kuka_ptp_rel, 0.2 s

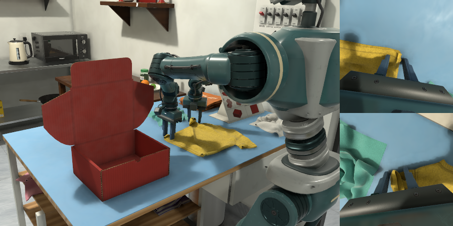R joints 78 10 -111 44 -94 65 -87, 615 -159 21, 12 -16 -98, -80 -60 0, 40. L joints 83 7 -119 57 100 -62 142, 545 63 19, 0 1 -100, 100 4 0, 36. Torso joints 441. Base. Camera -428 869 570, 72 -60 -33, -63 -78 3

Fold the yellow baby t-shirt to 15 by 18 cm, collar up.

R: PTP_REL {A1 -0.45, A2 -0.27, A3 -0.02, A4 -0.71, A5 -0.01, A6 -0.31, A7 -0.31}
L: PTP_REL {A1 -0.04, A2 -0.04, A3 0.00, A4 -0.08, A5 0.01, A6 0.00, A7 -0.03}
